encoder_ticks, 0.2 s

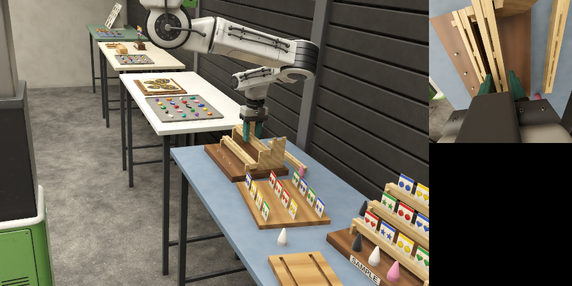R joints 16 79 -118 110 69 -68 12, 726 251 100, 0 1 -100, 100 -1 0, 38. Torso joints 593. Base. Camera 50 -1043 671, 35 86 -38, 93 -36 5
2225,2951,706,3300,2835,1276,2180,38,593,0,0,2048

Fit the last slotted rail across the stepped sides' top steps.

2228,2959,714,3311,2843,1268,2181,38,594,0,0,2048
